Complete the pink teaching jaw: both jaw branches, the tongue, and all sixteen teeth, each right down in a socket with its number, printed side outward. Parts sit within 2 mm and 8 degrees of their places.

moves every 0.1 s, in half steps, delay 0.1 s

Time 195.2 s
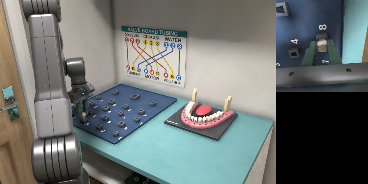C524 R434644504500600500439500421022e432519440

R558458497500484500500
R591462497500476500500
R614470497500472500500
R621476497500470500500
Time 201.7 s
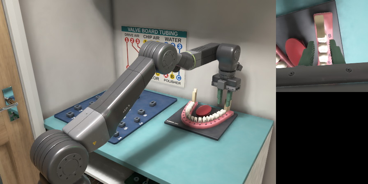C524 R593633502500600500569500427030e516564452

R456408481500494500540
R435414470500492500540
R420428463500490500540
R409442460500488500540
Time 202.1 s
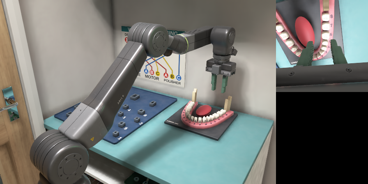C524 R582615498500600500572500431045e508548447

R408450462500486500540
R417460464499488502536
R429470468499490502500
R450480476499492502500
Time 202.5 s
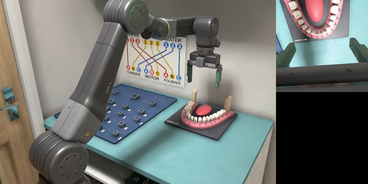C524 R563605490500600500578500438110e492528436

R468488486500496500500
R485496493
R494498498
hold
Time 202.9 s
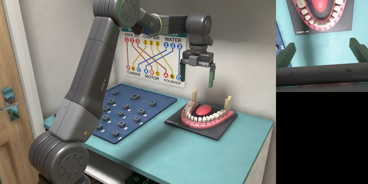C524 R558603487500600500580500440110e486522431

hold
hold
hold
hold
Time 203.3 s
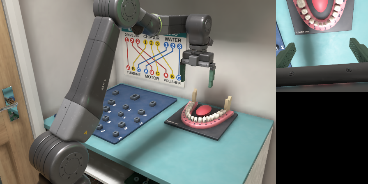C524 R558603487500600500580500440110e486522431

hold
hold
hold
hold
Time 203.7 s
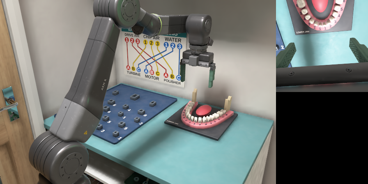C524 R558603487500600500580500440110e487522431

done
